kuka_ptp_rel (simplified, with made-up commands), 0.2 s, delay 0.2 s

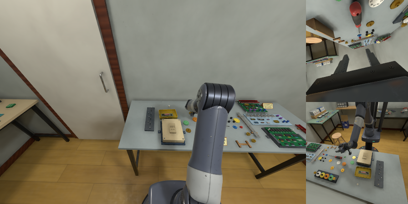R joints 11 47 83 -73 65 -56, 532 -289 945, -1 -88 -48, 100 -1 -1, 55. Torso joints 469. Base. Camera 27 154 1505, 77 1 -64, 2 -100 0

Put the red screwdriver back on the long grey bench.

END
